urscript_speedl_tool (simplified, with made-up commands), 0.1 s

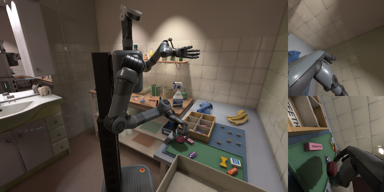R 209 470 633, -9 80 -59, 88 -21 -42, 26, tips 15 16 123, 26 73 125, 6 44 68, -13 40 60. L 367 -15 1001, 70 -14 -70, -71 -30 -64, 96, tips 17 13 122, 29 -106 123, 6 -107 125, -18 -107 121. Base. Camera 552, 0 32 95, 100 1 0

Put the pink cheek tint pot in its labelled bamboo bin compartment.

right: speedl(in_tool([0.083, 0.052, -0.147, -0.22, 0.30, -0.46]), a=5)
right: rq_move(226)
right: set_thumb([0.000, 0.000, 0.000])
right: set_index([0.000, 0.000, 0.000])
right: set_middle([0.000, 0.000, -0.010])
right: set_ring([0.000, 0.000, 0.000])
left: speedl(in_tool([0.000, 0.000, 0.000, 0.00, 0.00, 0.00]), a=5)
left: rq_move(0)
left: set_thumb([0.000, 0.000, 0.000])
left: set_index([0.000, 0.000, 0.000])
left: set_middle([0.000, 0.000, 0.000])
left: set_ring([0.000, 0.000, 0.000])
set_base([0.000, 0.000, 0.00])
